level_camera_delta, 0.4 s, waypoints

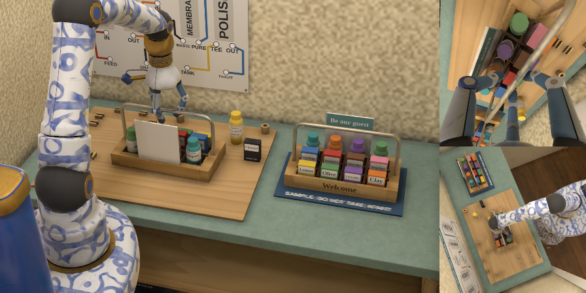R -174 934 1456, 0 100 0, 33 0 95, 36, tips 0 -26 147, 22 13 146, -23 13 147. Base. Camera 1091, -2 58 81, 100 3 0

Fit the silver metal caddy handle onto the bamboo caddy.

R494443484501500499501t500500500i500500501m500500500 B500500500
